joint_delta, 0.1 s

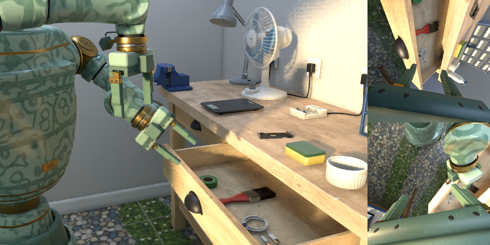R joints 130 16 -101 91 -96 106 -142, 479 -35 346, 0 0 -100, 0 100 0, 110. L joints 57 20 -63 120 56 -144 47, 536 105 193, 76 21 -61, 55 27 79, 60. Torso joints 255. Camera 918 -708 548, -41 86 -30, 91 42 -1

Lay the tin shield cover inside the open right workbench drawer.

R501500500500500501500500 L530570575491609566433500
